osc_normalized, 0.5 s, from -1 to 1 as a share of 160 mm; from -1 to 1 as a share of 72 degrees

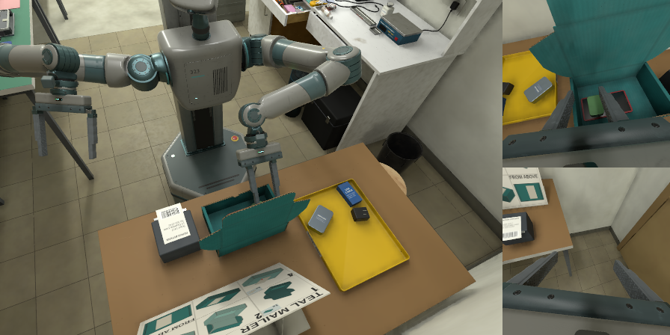R 380 -514 199, 62 -29 -73, -41 -91 1, 128. L 683 -5 109, 71 -5 -70, -7 -100 0, 57. Base. Camera 1040 -271 897, -50 28 -82, 39 92 7

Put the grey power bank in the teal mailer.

[0.001, 0.003, 0.001, 0.000, 0.000, 0.000, -1.00, 0.158, 0.470, -0.029, -0.011, -0.027, -0.289, -0.04, 0.000, 0.000, 0.000]
